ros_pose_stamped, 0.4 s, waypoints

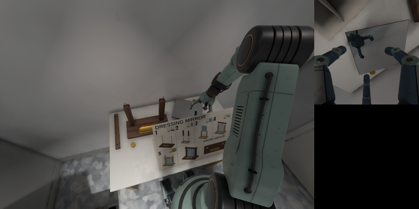R 414 -225 96, 9 15 -99, 94 31 13, 101, tips 0 -62 147, 49 28 147, -50 29 147. Base. Camera 45 188 758, 58 -18 -80, -30 -96 0
pose: {position: {x: 0.4140, y: -0.2250, z: 0.0959}, orientation: {x: -0.583, y: -0.808, z: -0.086, w: 0.005}}
gripper: {position: 0.1013}
thumb: {thumb_x: 0.0000, thumb_y: -0.0620, thumb_z: 0.1467}
index: {index_x: 0.0490, index_y: 0.0282, index_z: 0.1468}
middle: {middle_x: -0.0496, middle_y: 0.0287, middle_z: 0.1470}
base: {forward: 0.0000, left: 0.0000, turn_left: 0.000}

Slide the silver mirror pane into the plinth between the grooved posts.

pose: {position: {x: 0.4099, y: -0.2552, z: 0.0959}, orientation: {x: -0.486, y: -0.854, z: -0.186, w: 0.019}}
gripper: {position: 0.0695}
thumb: {thumb_x: 0.0000, thumb_y: -0.0488, thumb_z: 0.1466}
index: {index_x: 0.0330, index_y: 0.0187, index_z: 0.1467}
middle: {middle_x: -0.0334, middle_y: 0.0191, middle_z: 0.1469}
base: {forward: -0.0002, left: 0.0001, turn_left: 0.000}
